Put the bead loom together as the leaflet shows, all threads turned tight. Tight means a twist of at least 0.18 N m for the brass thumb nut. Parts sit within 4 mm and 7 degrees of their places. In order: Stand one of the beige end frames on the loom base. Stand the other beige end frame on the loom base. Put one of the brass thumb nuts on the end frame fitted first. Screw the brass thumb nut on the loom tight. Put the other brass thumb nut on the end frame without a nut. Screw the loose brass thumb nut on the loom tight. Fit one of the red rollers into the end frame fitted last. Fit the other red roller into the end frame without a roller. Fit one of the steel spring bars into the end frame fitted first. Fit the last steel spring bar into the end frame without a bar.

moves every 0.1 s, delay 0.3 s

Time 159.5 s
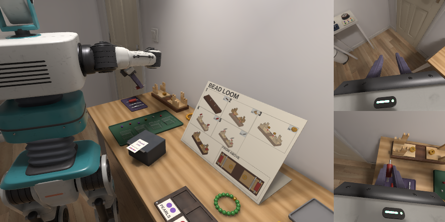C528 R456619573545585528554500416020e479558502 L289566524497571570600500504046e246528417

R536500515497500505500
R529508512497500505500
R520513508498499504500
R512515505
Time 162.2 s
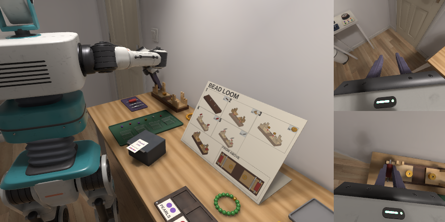C528 R481627583535591523555500416020e485558498 L289566524497571570600500504046e246528417

hold
R500496500
R500491500
R499483500500499500500
R497475499501497499500
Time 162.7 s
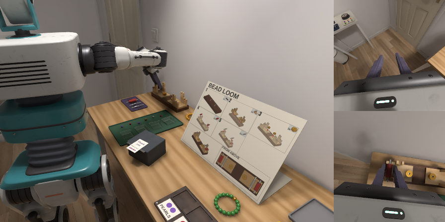C528 R481627583535591523555500416029e485558498 L289566524497571570600500504046e246528417

R494469498502495498500e509486496
R490466496502492497500
R485467494503489495500
R480471493505486494500
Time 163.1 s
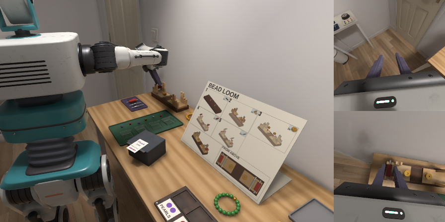C528 R480620583535591524557500418029e486555498 L289566524497571570600500504046e246528417

R476476491505484495500
R474478490505484495500
R472479490506484495500
R470480490506484496500
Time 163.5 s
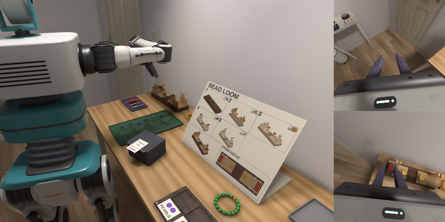C528 R473606580536587535569500428029e491550495 L289566524497571570600500504046e246528417

R469480489504484497500
R467480488504483498500
R466481487503483498500
R465482486502482499500
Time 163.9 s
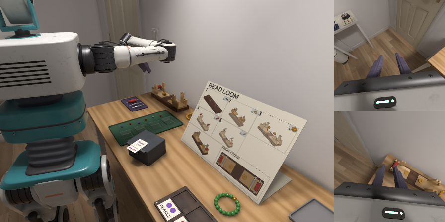C528 R461597576531580551585500448029e495548491 L289566524497571570600500504046e246528417

R464486486502482500500
R464492486502483500500e501495499
R468497487501484500500
R473502489501485500500
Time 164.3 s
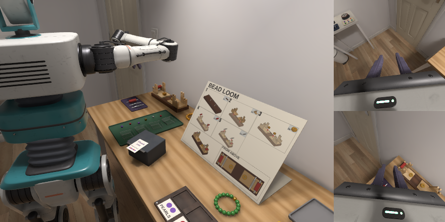C528 R446588570518576562596500472029e497547489 L289566524497571570600500504046e246528417

R481506492501489500500
R488507495500493500500
R493505497500496501500
R497502499500498501500
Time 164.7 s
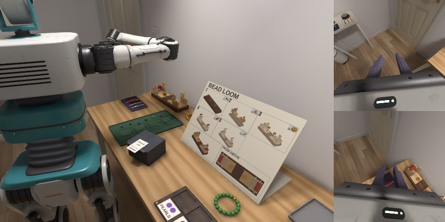C528 R432586564503574567600500496029e498546488 L289566524497571570600500504046e246528417

hold
R501500500
hold
R499498499500499500500
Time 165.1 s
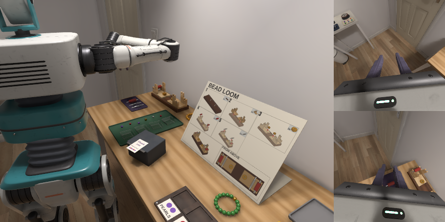C528 R428588562497574567600500504029e499546487 L289566524497571570600500504046e246528417

R495495498500497500500
R490490496500495500500
R484484493500492500500
R481480491500490500500
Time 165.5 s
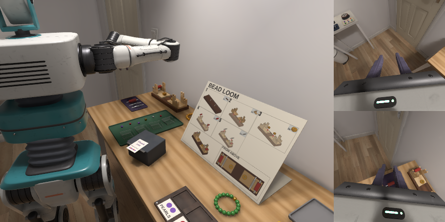C528 R428587562496574567600500505029e499546487 L289566524497571570600500504046e246528417

R480480491500489500500
R482483492500490500500
R487488494500493500500
R493493497500496500500
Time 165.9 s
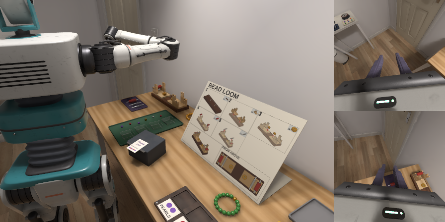C528 R421580559488574566598500517029e498545488 L289566524497571570600500504046e246528417

hold
R500499500
R500500500
hold
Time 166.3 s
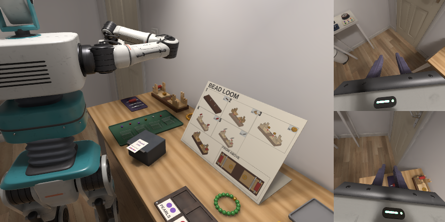C528 R416576557482574565596500527029e497543489 L289566524497571570600500504046e246528417

B500500499
B500500496
B500500492
B500500487
B500500483
B500500478
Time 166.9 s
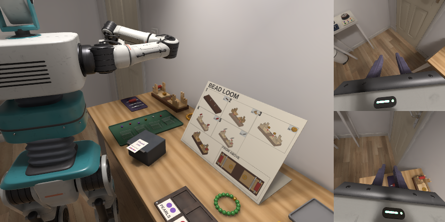C528 R417575556482574565597500526029e498543488 L290566524498571570600500504046e246528418

R501500500 B500500474
L501500501 B500500470
B500500466
B500500462
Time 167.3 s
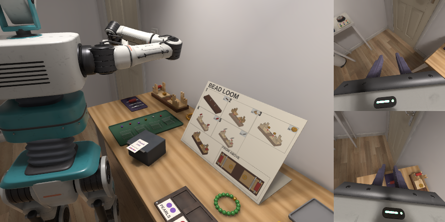C528 R424576554486574566598500521029e501543483 L296566529501571571600500498046e246528425

B500500459
B500500455
B500500451
R501500499 B500500447
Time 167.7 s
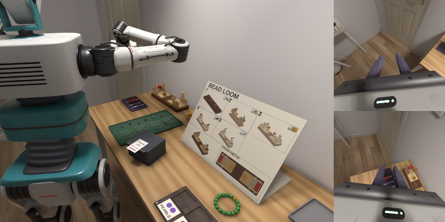C528 R439576549493574567599500511029e508543470 L308566537509571570599500488046e248528439

B500500444
B500500440
L501500500 B500500437
B500500435
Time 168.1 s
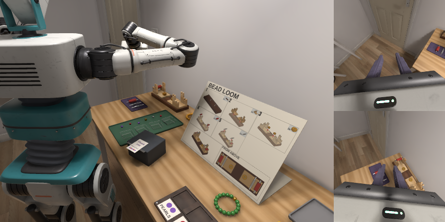C528 R459576539503574567600500496029e516543450 L328566547519571568596500474046e254528459

B500500432
B500500429
B500500427
B500500425
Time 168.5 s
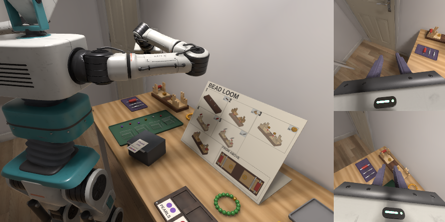C528 R482575523515574565597500477029e521543424 L355566555531571563590500456046e266528483

B500500422
B500500420
B500500419
B500500418
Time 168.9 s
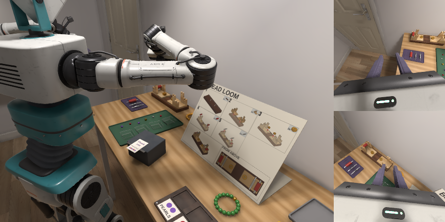C528 R505575498530574560590500456029e520543393 L388566558545571554577500437046e284528507

B500500417
R500500499 B500500416
B500500415
B500500414
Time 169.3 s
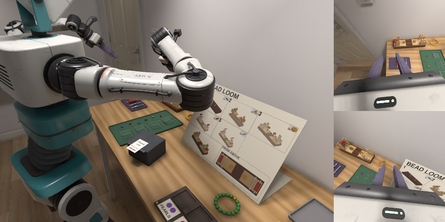C528 R524575460545574550574500433029e508543352 L429566551558571540557500418046e319528533

B500500414
B500500414
B500500415
B500500415
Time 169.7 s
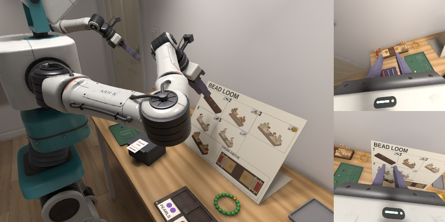C528 R531575427555574538557500418029e493543328 L459566537566571525536500407046e344528544

B500500415
B500500416
B500500417
B500500418
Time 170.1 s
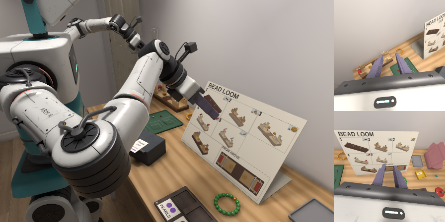C528 R530576388563574522533500406029e468543302 L489566513570571507511500401046e380528549

B500500420
B500500422
B500500424
R501500500 B500500425
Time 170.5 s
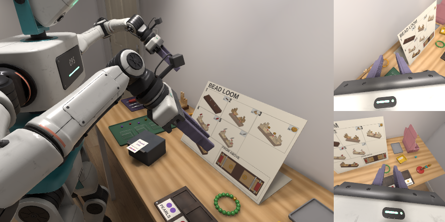C528 R519576351567574505508500400029e437543284 L512566482570571489485500401046e416528545

B500500428
B500500430
B500500433
B500500436
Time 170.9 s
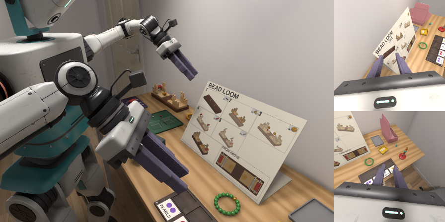C528 R501575321566574489484500401029e406543275 L525566450565571473462500407046e446528534

B500500439
R500500501 B500500442
B500500445
B500500449
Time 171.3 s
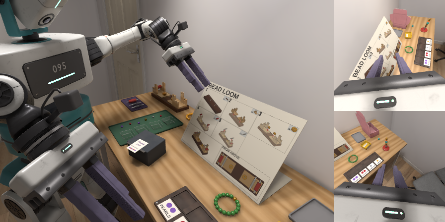C528 R480576298563574476464500407029e377543274 L529566420558571460444500417046e470528518

L500500501 B500500453
B500500456
B500500460
B500500464
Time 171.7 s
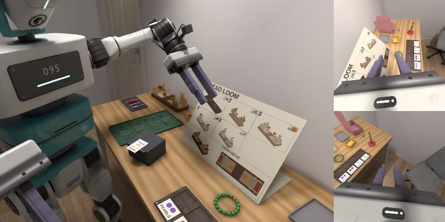C528 R459576284558574466449500414029e354543277 L529566395551571451431500428046e487528502

R501500500 B500500468
B500500472
B500500476
B500500480
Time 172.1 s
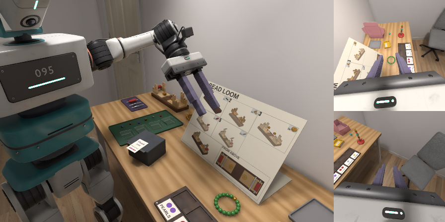C528 R441576274552574458437500422029e334543283 L525566375543571444421500438046e499528486

L500500501 B500500485
R501500501 B500500489
B500500494
R500500500
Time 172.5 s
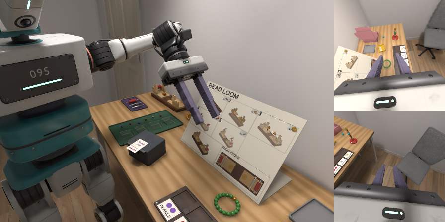C528 R432576271550574455432500426029e328543285 L522566366540571442418500443046e503528480

B496500500
B493500500
B494500500
L500499501 B498500502
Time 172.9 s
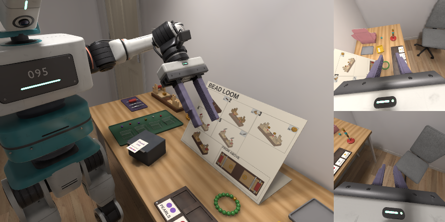C528 R429576270549574454431500428029e325543286 L521566363538571441416500445046e504528477

B500500506
B501500511
B501500516
B500500521
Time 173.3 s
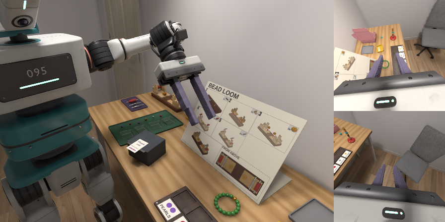C528 R428575272549574454431500428029e324543288 L520566366539571441416500445046e503528479

R501500500 B500500526
L500500501 B500500531
B500500535
B500500540
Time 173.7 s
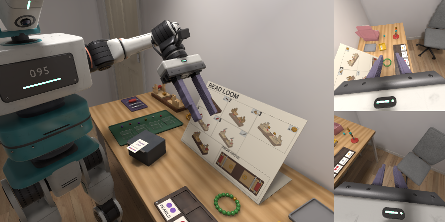C528 R435576274551574456434500424029e330543285 L522566372541571443419500441046e500528485

B500500545
R501500501 B500500549
B500500552
B500500556
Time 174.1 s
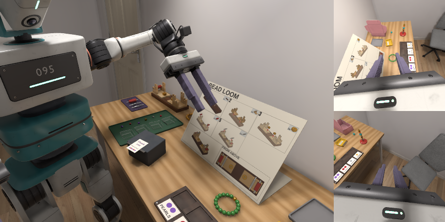C528 R450575280555574462443500418029e344543280 L526566387547571448426500433046e491528497

L500500501 B500500560
B500500564
B500500567
B500500570
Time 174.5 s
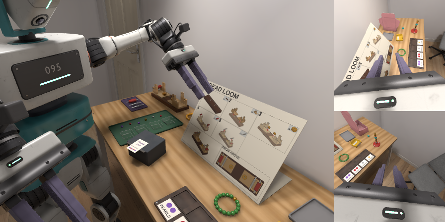C528 R470576293561574471457500410029e366543276 L528566410555571456437500422046e476528513

R500500500 B500500573
B500500576
B500500578
B500500579
